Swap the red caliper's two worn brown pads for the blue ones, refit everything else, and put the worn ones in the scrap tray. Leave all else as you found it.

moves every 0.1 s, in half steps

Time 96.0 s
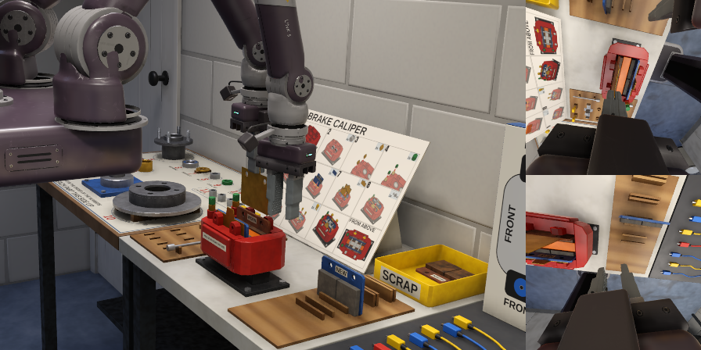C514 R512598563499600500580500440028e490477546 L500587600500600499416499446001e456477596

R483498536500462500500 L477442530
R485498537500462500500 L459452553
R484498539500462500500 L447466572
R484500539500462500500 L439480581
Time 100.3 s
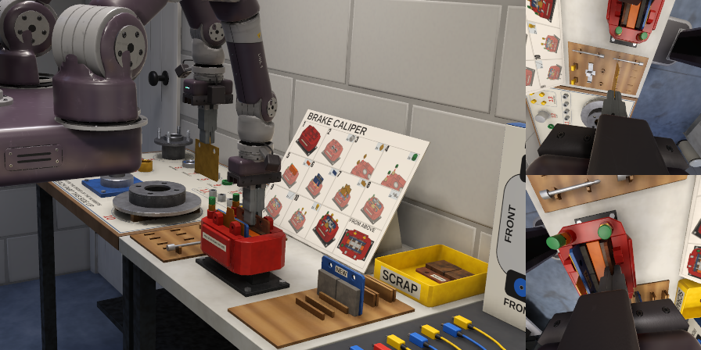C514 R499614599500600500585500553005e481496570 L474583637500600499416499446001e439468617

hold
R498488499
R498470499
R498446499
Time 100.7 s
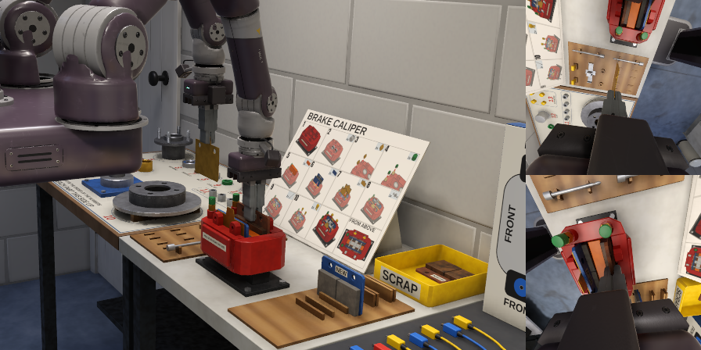C514 R499611599500600500585500553005e481494570 L474583637500600499416499446001e439468617

R498424499
R499416497
R499418497
R510430497501500498500
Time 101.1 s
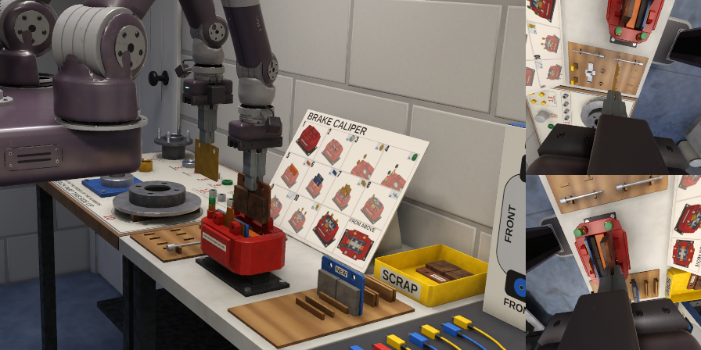C514 R499595598501600500585499553005e477482565 L474583637500600499416499446001e439468617

R529444497505500493500
R552462489510500491500
R573478484515500489500
R590498480519500486500
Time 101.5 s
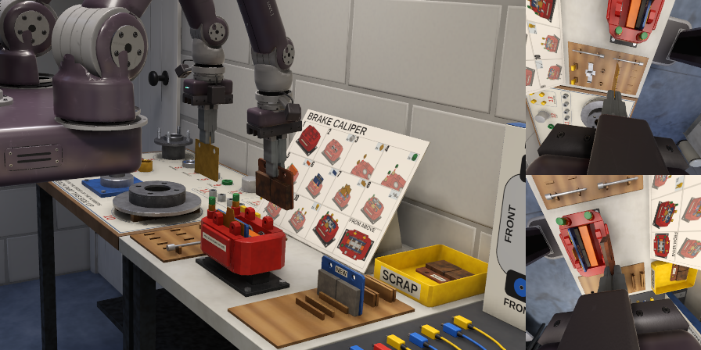C514 R512589597507599508584489553005e480477559 L474583637500600499416499446001e439468617

R603514479521500480500
R610526478521502474500
R608532479520502471500
R605534480518502471500
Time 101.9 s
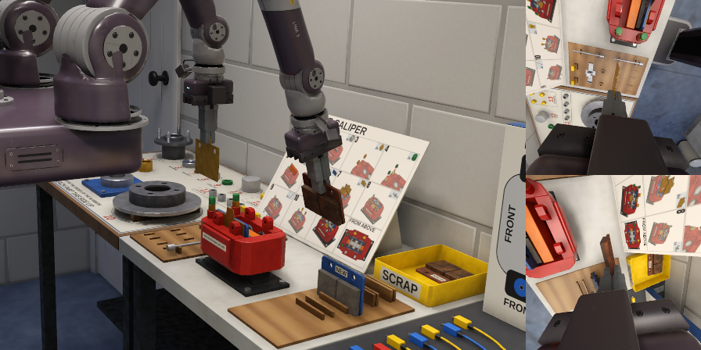C514 R534596593525594523581467549005e490482554 L474583637500600500416499446001e439468617

R605534480516502470500
R605534480515504469500
R605536480515504469500
R603536479515504467500
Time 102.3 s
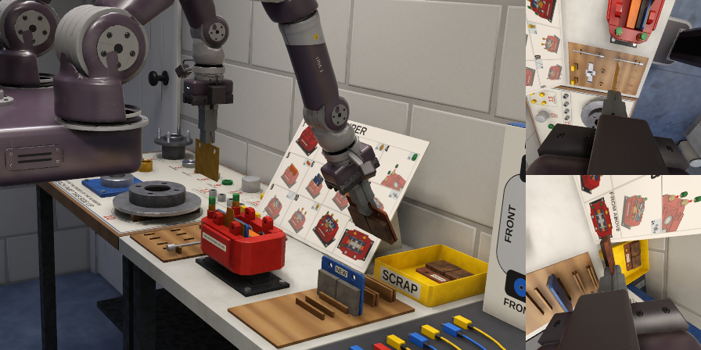C514 R557604589545584532572445542005e500495551 L474583637500600500416499446001e439468617

R600534482513506468500
R592532485510506470500
R583532486509506473500
R564532487508506480500
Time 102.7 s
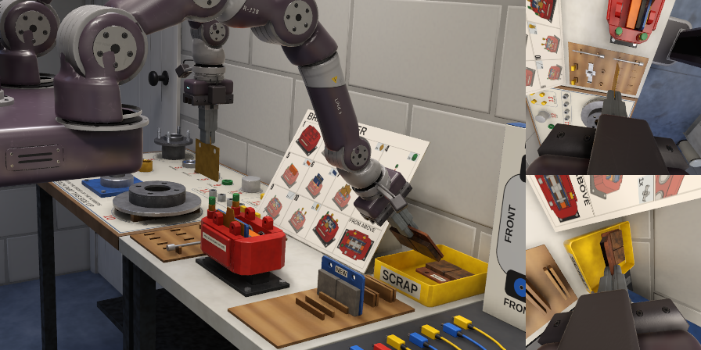C514 R576613587561571535562430535005e507511548 L474583637500600500416499446001e439468617

R540528492506504485500
R519518497504502491500
hold
R498496499
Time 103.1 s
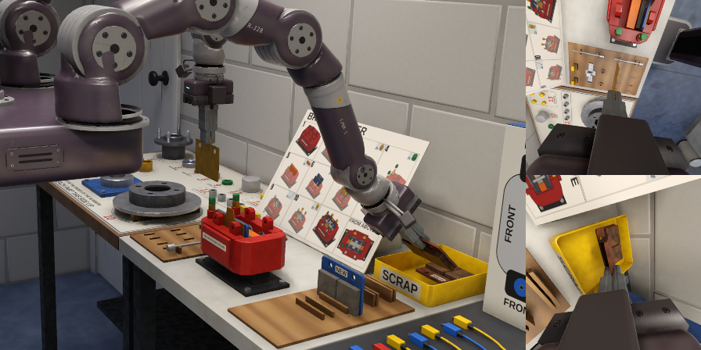C514 R581616586565567535559426533005e509519547 L474583637500600500416499446001e439468617

hold
hold
hold
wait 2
R497508501501500496500
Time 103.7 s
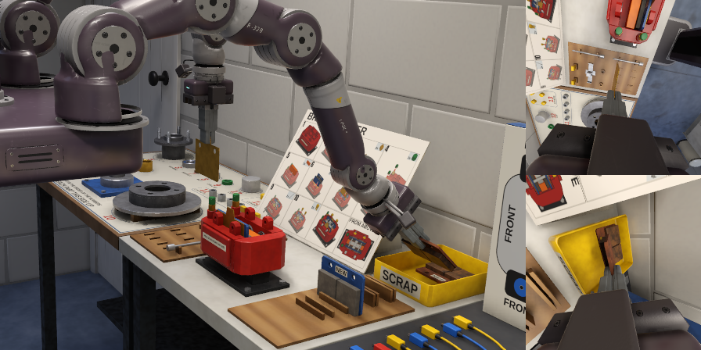C514 R581617586565567535559426533005e509520547 L474583637500600500416499446001e439468617

R499522502
R499536502
R499538502
R497534501
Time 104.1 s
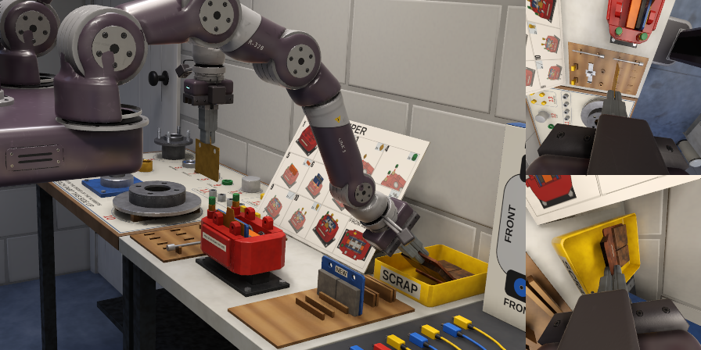C514 R581625587565567536558426533005e509528547 L474583637500600500416499446001e439468617

R496522500
R496508499
hold
hold
hold
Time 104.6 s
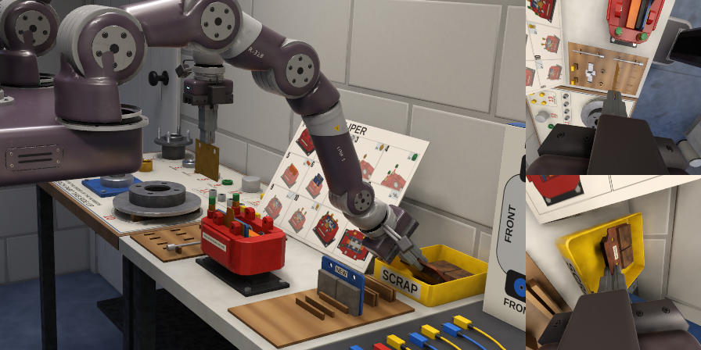C514 R581628587565567536558425533005e509531547 L474583637500600500416499446001e439468617

R497498501500498500523
hold
hold
hold
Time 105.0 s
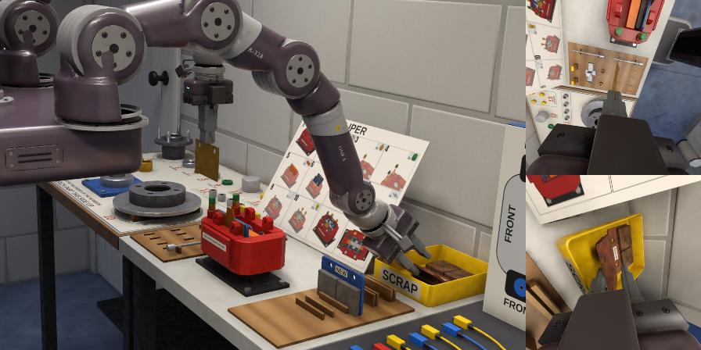C514 R581628587565567536558426533028e509531547 L474583637500600500416499446001e439468617

R493494495
R488486493
R482480491
R478478489
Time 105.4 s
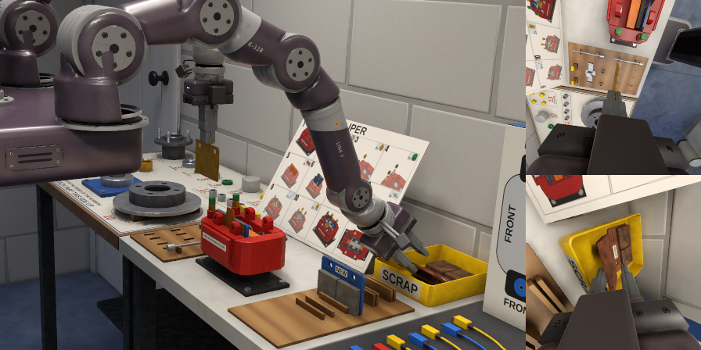C514 R579626586565567536558426533028e509528547 L474583637499600500416499446001e439468617

R477476487
R474472485499500504500
R463472479494500509500
R453470472490500515500
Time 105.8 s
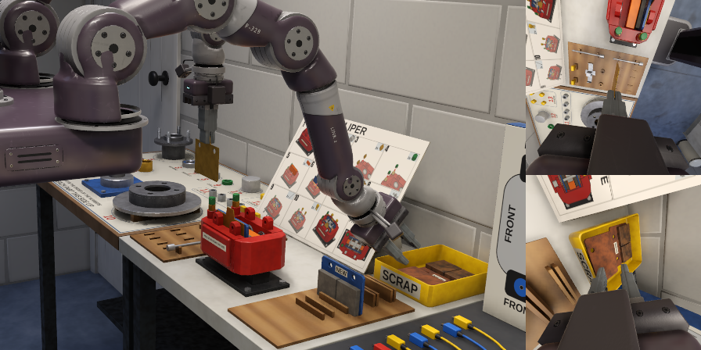C514 R573621582563569535560428534028e508519546 L474583637499600500416499446001e439468617

R446470468487500523500
R445474465482498529500
R443480464479498535500
R445484465479498537500
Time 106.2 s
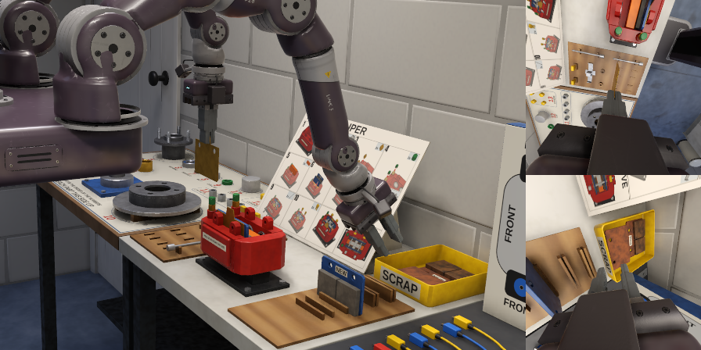C514 R562615575549583527572445542028e506505545 L474583637500600500416499446001e439468617

R445488465479498537500
R446490463479498535500
R446494463479498535500
R445498465479496537500
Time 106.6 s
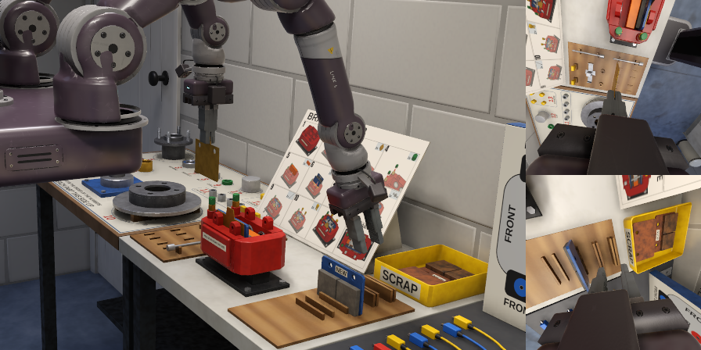C514 R551613568526595514582470550028e506498544 L474583637500600500416499446001e439468617

R447502466479498535500
R453506468483498532500
R463512474486498524500
R473520482491498516500
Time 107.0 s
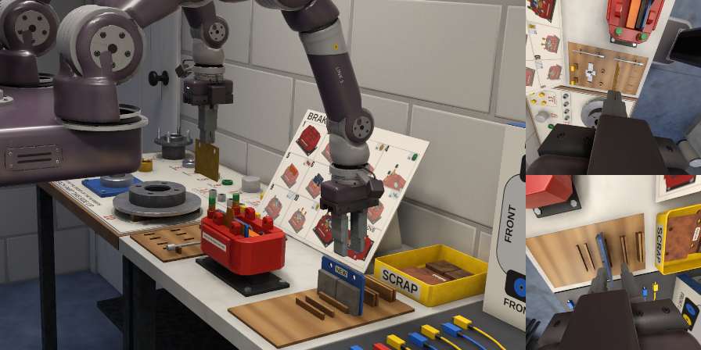C514 R542615562505600502584495553028e507498544 L474583637500600500416499446001e439468617

R484518491494500509500
hold
hold
hold
hold
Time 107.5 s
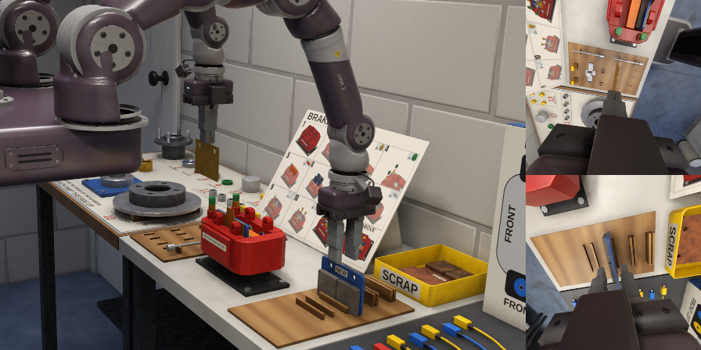C514 R540617561501600500585499553028e508500544 L474583637500600500416499446001e439468617

hold
hold
R498508499
R499518502
R499524502
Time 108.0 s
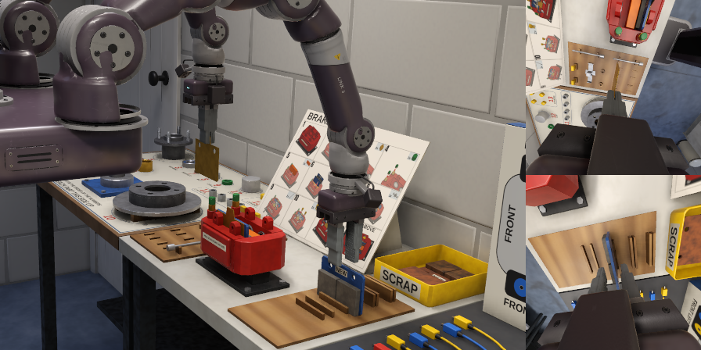C514 R540619561501600500585499553028e508502545 L474583637500600500416499446001e439468617

R498526499
R498524499
R498518499
R498510499
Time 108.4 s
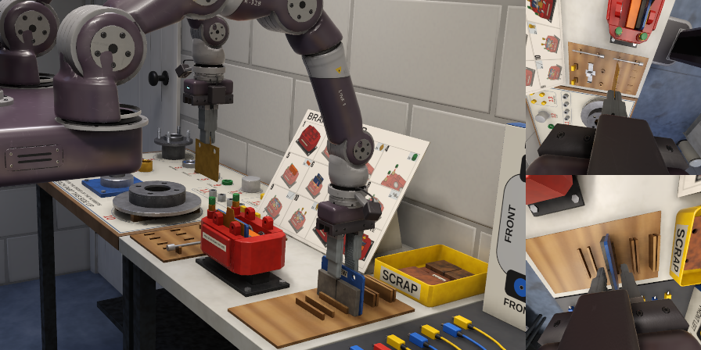C514 R540625561501600500585500553028e509507545 L474583637500600500416499446001e439468617

hold
hold
hold
R498498499500500500472
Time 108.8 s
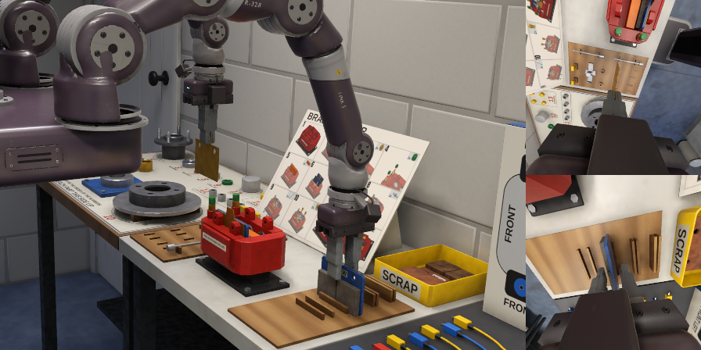C514 R540625561501600500585499553025e509507545 L474583637500600500416499446001e439468617

hold
hold
hold
R498488499
R498472499
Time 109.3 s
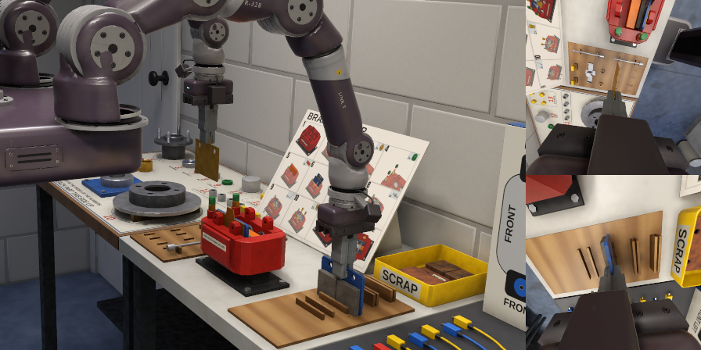C514 R540625561500600499584500554005e509507545 L474583637500600500416499446001e439468617

R497452501
R495440502
R488430508
R477426519
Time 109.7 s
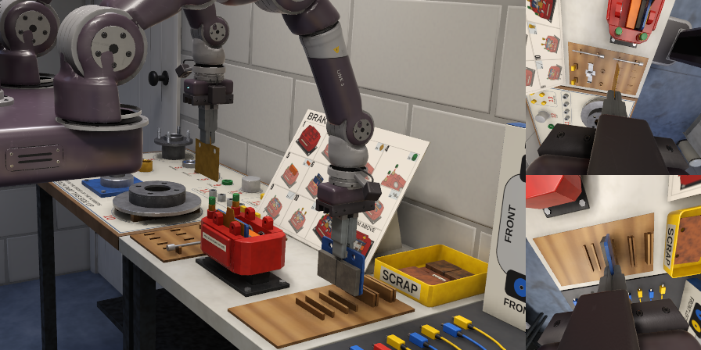C514 R539614562501600500585499553005e506497544 L474583637499600500416499446001e439468617

R463428533
R452430545
R442432552
R436434558
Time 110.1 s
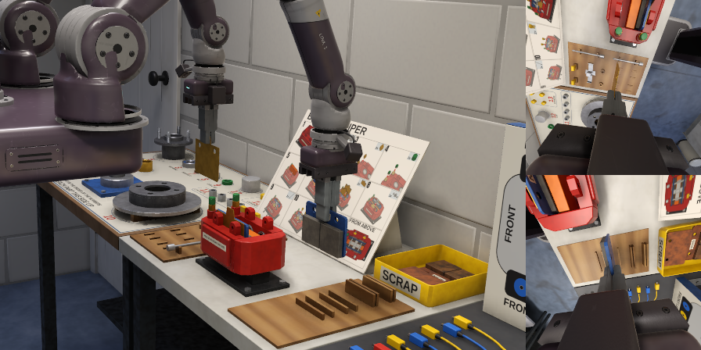C514 R530600570501600499585499553005e497485548 L474583637499600500416499446001e439468617

R430442562
R426452567
R422466570
R421478572
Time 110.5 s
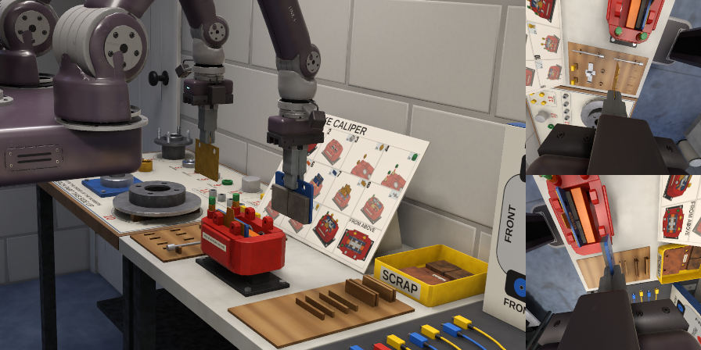C514 R515590584501600499585499553005e486477554 L474583637499600500416499446001e439468617

R423490568501500503500
R430500562
R445510547
R465518529
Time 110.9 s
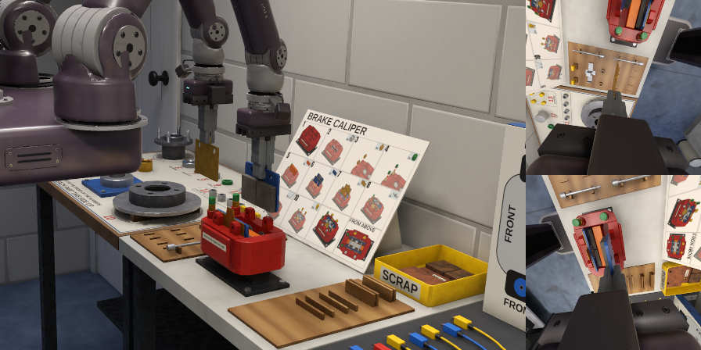C514 R502591597501600499585500553005e478478562 L474583637500600500416499446001e439468617

R481516514
hold
R498500499
hold
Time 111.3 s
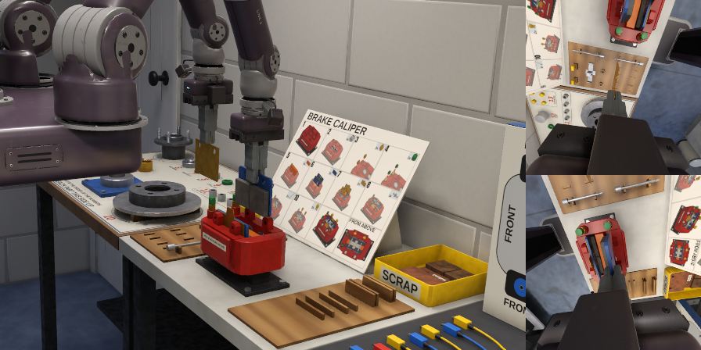C514 R500593599500600500585500553005e477480564 L474583637500600499416499446001e439468617

hold
hold
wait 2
R497510497
R497524497500498500500
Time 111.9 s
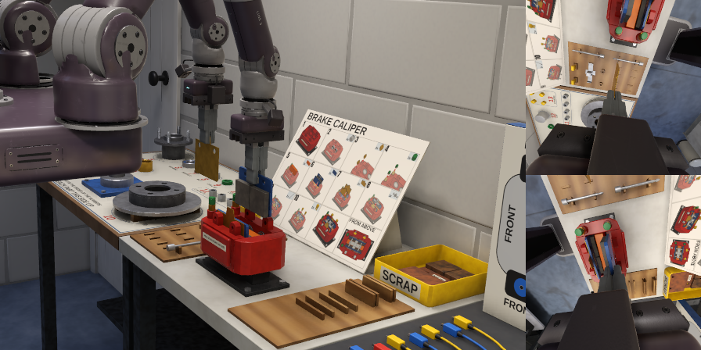C514 R499594599500600500585500553005e477481564 L474583637500600499416499446001e439468617

R499532497
R499530497
R499524497
R499518497
